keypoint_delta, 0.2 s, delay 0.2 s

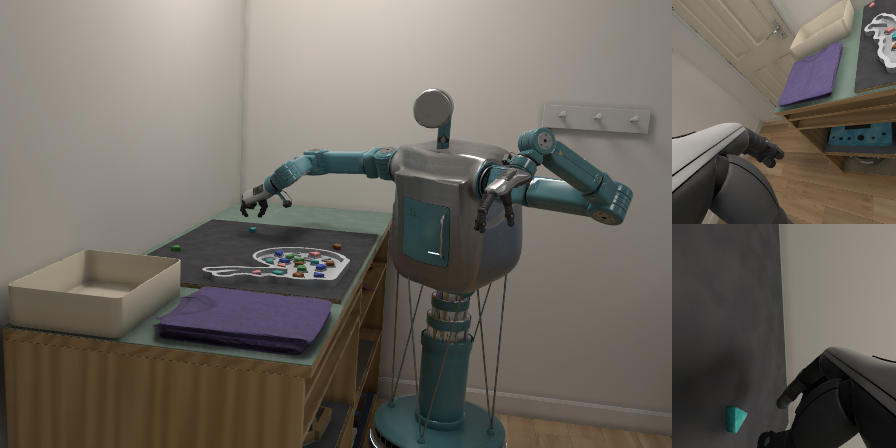R -258 477 2343, -9 77 64, -99 -1 -13, 17, tips 15 24 125, 15 69 126, 7 44 74. L 401 326 1637, 0 100 0, 79 0 62, 96, tips 15 12 123, 21 -106 124, 4 -106 125. Base. Camera 1406, 1 21 98, 100 -5 0

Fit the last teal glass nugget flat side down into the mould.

R500509501494498503503498503t500500500i499500500m500500500 L500500500 B500500500
